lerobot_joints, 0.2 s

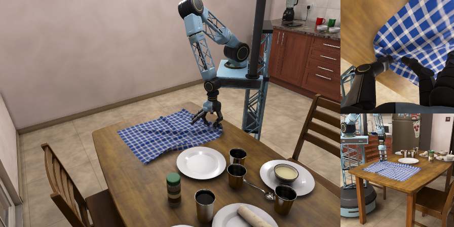R joints -42 46 36 138 96 -25 -31, 170 401 62, 0 0 -100, 100 7 0, 20, tips 0 -23 176, 30 124 157, 0 20 178, -30 124 157. Torso joints 540. Camera 0 1835 968, 26 -83 -50, -96 -27 -5
{"j1.pos": -41.8, "j2.pos": 45.6, "j3.pos": 36.2, "j4.pos": 138.0, "j5.pos": 95.6, "j6.pos": -25.2, "j7.pos": -31.4, "grip.pos": 13, "thumb_x.pos": 0.0, "thumb_y.pos": -22.7, "thumb_z.pos": 175.8, "index_x.pos": 30.3, "index_y.pos": 124.5, "index_z.pos": 156.9, "middle_x.pos": 0.0, "middle_y.pos": 20.4, "middle_z.pos": 178.2, "ring_x.pos": -30.3, "ring_y.pos": 124.5, "ring_z.pos": 157.0, "t1.pos": 540.4}

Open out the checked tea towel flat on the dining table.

{"j1.pos": -42.8, "j2.pos": 48.0, "j3.pos": 33.9, "j4.pos": 137.5, "j5.pos": 89.7, "j6.pos": -24.6, "j7.pos": -26.8, "grip.pos": 13, "thumb_x.pos": 0.0, "thumb_y.pos": -22.2, "thumb_z.pos": 175.2, "index_x.pos": 30.3, "index_y.pos": 125.3, "index_z.pos": 156.1, "middle_x.pos": 0.0, "middle_y.pos": 20.7, "middle_z.pos": 178.3, "ring_x.pos": -30.3, "ring_y.pos": 124.2, "ring_z.pos": 156.6, "t1.pos": 540.4}
